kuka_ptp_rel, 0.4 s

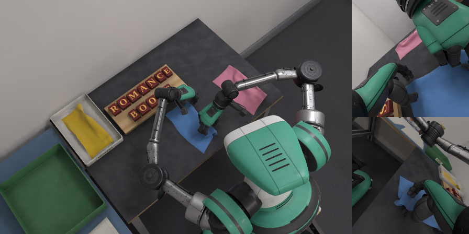R joints 118 53 -90 121 112 -58 -25, 444 -35 33, 0 1 -100, 1 100 1, 40, tips 15 20 124, 24 74 125, 6 74 125, -10 41 66, -21 39 60. L joints 103 21 -71 75 103 -75 -40, 592 -39 35, -1 -1 -100, 2 100 -1, 40, tips 15 -19 124, 24 -74 125, 7 -75 125, -10 -40 66, -21 -39 59. Torso joints 90. Base. Camera -7 464 1520, 36 -25 -90, -64 -77 -4

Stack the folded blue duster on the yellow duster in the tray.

R: PTP_REL {A1 -0.99, A2 -0.24, A3 -0.50, A4 -0.50, A5 -0.83, A6 0.66, A7 -0.63}
R: GRIP(39.8)
L: PTP_REL {A1 -0.89, A2 0.10, A3 -0.17, A4 0.10, A5 -0.49, A6 0.59, A7 -0.41}
L: GRIP(40.3)
